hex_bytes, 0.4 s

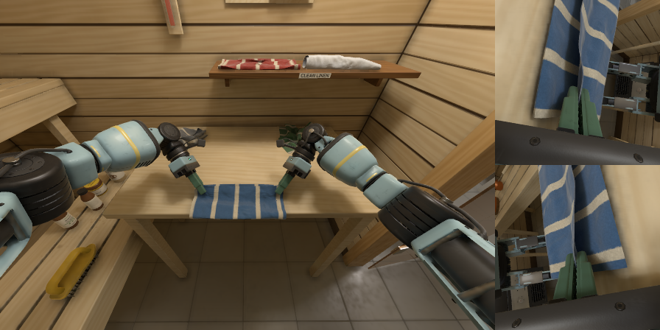R 105 430 353, -55 67 -49, -1 59 81, 2. L -150 429 353, 54 68 -49, -1 -58 -81, 2. Base. Head 0 42. Camera 1263, 0 67 74, 100 0 0

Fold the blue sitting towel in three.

800800800800800800CAF800800800800800800CB1800800800800800
